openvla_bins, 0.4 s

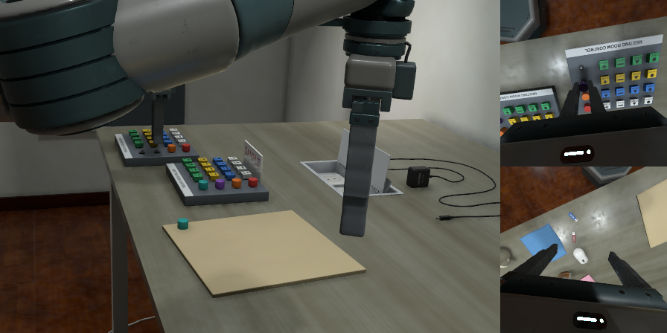R 120 38 719, -5 95 31, 21 -29 93, 128. L -249 -77 1713, -5 95 31, -30 -31 90, 21. Base. Camera 534, 5 -95 -31

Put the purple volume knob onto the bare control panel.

128 128 128 128 128 128 255 127 134 130 128 128 128 0 128 128 128
